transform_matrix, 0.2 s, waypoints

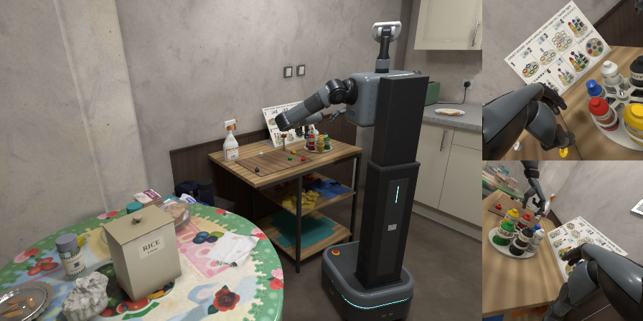R 707 -160 135, 7 28 -96, 26 92 29, 96, tips 17 -13 122, 29 106 123, 6 107 125, -18 107 121. L 546 191 127, 3 -2 -100, -98 -21 -2, 45, tips 17 -16 124, 26 -77 125, 6 -77 124, -13 -40 67. Base. Camera -1325 986 762, 91 -18 -37, -21 -98 -5
right matrix: -0.963 0.261 0.072 0.707 0.270 0.921 0.279 -0.160 0.007 0.288 -0.958 0.135; gripper: 0.096; thumb: 0.017 -0.013 0.122; index: 0.029 0.106 0.123; middle: 0.006 0.107 0.125; ring: -0.018 0.107 0.121
left matrix: 0.209 -0.978 0.026 0.546 -0.978 -0.210 -0.019 0.191 0.025 -0.021 -0.999 0.127; gripper: 0.045; thumb: 0.017 -0.016 0.124; index: 0.026 -0.077 0.125; middle: 0.006 -0.077 0.124; ring: -0.013 -0.040 0.067
base: 0.000 0.000 0.000

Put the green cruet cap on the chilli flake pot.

right matrix: -0.963 0.261 0.073 0.707 0.271 0.921 0.279 -0.161 0.006 0.288 -0.958 0.135; gripper: 0.095
left matrix: 0.223 -0.974 0.024 0.515 -0.975 -0.224 -0.012 0.227 0.018 -0.021 -1.000 0.105; thumb: 0.016 -0.016 0.124; middle: 0.006 -0.078 0.124
